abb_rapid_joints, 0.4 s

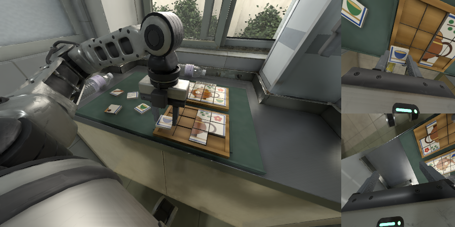R joints 145 22 -112 80 -41 101 -127, 399 -100 260, 0 0 -100, 0 100 0, 110. L joints 92 57 -70 133 107 -106 -84, 300 196 59, 0 1 -100, 29 -96 -1, 46. Torso joints 219. Base. Head 34 42. Camera 109 47 299, 61 42 -67, 56 -83 0
T_ROB_R: MoveAbsJ [144.6,21.7,-112.1,80.1,-41.4,101.0,-126.9], vmax, fine, tool0;
T_ROB_R: g_MoveTo 110.0;
T_ROB_L: MoveAbsJ [92.3,57.1,-69.6,133.2,106.8,-105.6,-84.3], vmax, fine, tool0;
T_ROB_L: g_MoveTo 46.1;
Set_torso [219.0];
Set_base [0.0,0.0,0.0];
Set_head [34.4,42.0];

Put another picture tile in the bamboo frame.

T_ROB_R: MoveAbsJ [145.0,21.6,-112.7,80.1,-41.0,100.8,-127.3], vmax, fine, tool0;
T_ROB_L: MoveAbsJ [90.9,56.3,-70.9,133.8,104.3,-103.9,-86.8], vmax, fine, tool0;
T_ROB_L: g_MoveTo 40.1;
Set_base [-0.1,0.0,0.0];
Set_head [34.3,42.0];
